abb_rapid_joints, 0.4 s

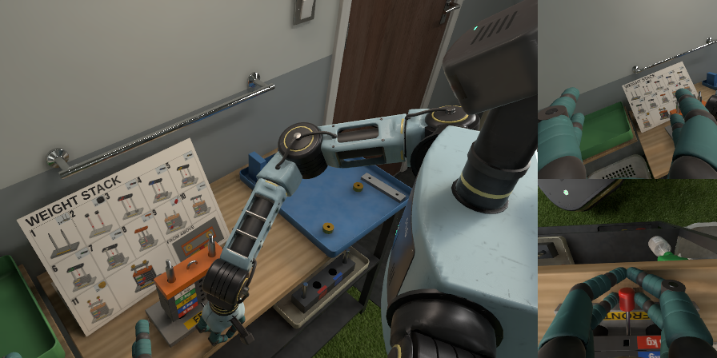R joints 74 -1 -111 77 -110 70 -154, 420 50 19, 12 -7 -99, 50 87 0, 0, tips 19 -7 130, 19 6 130, -19 16 131, -19 -18 131. L joints 4 20 45 129 -89 83 -142, 444 322 416, 77 -63 -7, -62 -72 -32, 112, tips 19 66 131, 19 -66 131, -19 -66 131, -19 66 131. Torso joints 681. Base. Camera 190 451 871, 24 -71 -66, -94 -34 3
T_ROB_R: MoveAbsJ [74.3,-0.6,-111.5,77.1,-109.7,69.6,-154.1], vmax, fine, tool0;
T_ROB_R: g_MoveTo 0.0;
T_ROB_R: Set_thumb [18.6,-7.2,130.4];
T_ROB_R: Set_index [18.6,6.0,130.3];
T_ROB_R: Set_middle [-18.6,16.2,130.9];
T_ROB_R: Set_ring [-18.6,-17.7,131.1];
T_ROB_L: MoveAbsJ [4.3,19.7,45.2,129.1,-89.1,82.8,-142.0], vmax, fine, tool0;
T_ROB_L: g_MoveTo 111.7;
T_ROB_L: Set_thumb [18.5,66.1,131.0];
T_ROB_L: Set_index [18.6,-66.1,131.0];
T_ROB_L: Set_middle [-18.6,-66.1,131.0];
T_ROB_L: Set_ring [-18.6,66.2,131.0];
Set_torso [680.9];
Set_base [0.0,0.0,0.0];

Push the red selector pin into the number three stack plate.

T_ROB_R: MoveAbsJ [75.4,0.9,-108.5,80.6,-105.5,71.2,-154.9], vmax, fine, tool0;
T_ROB_R: Set_thumb [18.6,-5.5,129.6];
T_ROB_R: Set_index [18.6,2.9,128.9];
T_ROB_R: Set_middle [-18.6,11.0,129.1];
T_ROB_R: Set_ring [-18.6,-12.6,129.4];
T_ROB_L: MoveAbsJ [4.3,19.7,45.2,129.1,-89.1,82.8,-141.9], vmax, fine, tool0;
Set_base [0.0,0.2,0.0];
